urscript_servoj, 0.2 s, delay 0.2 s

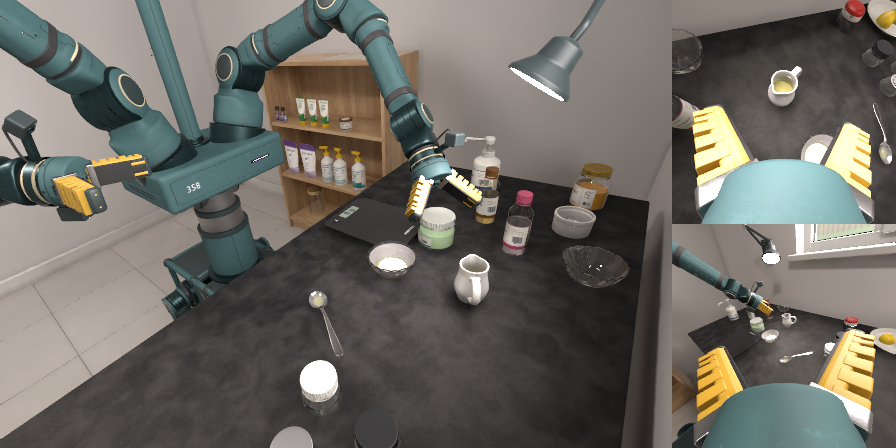R joints 48 20 -1 131 85 73 12, 442 -319 291, 75 65 -9, 66 -75 5, 87. L joints 4 60 6 82 92 6 49, 753 67 132, 62 -42 -67, -53 -85 4, 87. Torso joints 115. Camera 959 -457 459, -58 62 -52, 77 63 -10
servoj([0.8325, 0.3485, -0.0129, 2.2918, 1.4774, 1.2661, 0.2033]) # right
rq_move(1) # right
servoj([0.0690, 1.0557, 0.1045, 1.4227, 1.5972, 0.1047, 0.8621]) # left
rq_move(1) # left
set_torso([0.115])

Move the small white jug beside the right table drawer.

servoj([0.8327, 0.3500, -0.0130, 2.2915, 1.4769, 1.2666, 0.2019]) # right
servoj([-0.0805, 1.1621, -0.0726, 1.2806, 1.4554, 0.1183, 1.1625]) # left
